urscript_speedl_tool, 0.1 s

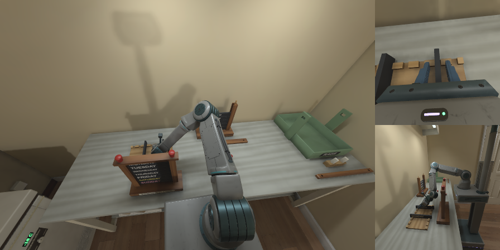R -184 761 558, -9 67 74, 99 1 12, 37. Base. Camera 799, 0 71 71, 100 0 0

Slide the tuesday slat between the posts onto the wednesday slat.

speedl(in_tool([0.000, 0.000, 0.000, 0.00, 0.00, 0.00]), a=5)
rq_move(255)
set_base([0.000, 0.000, 0.00])
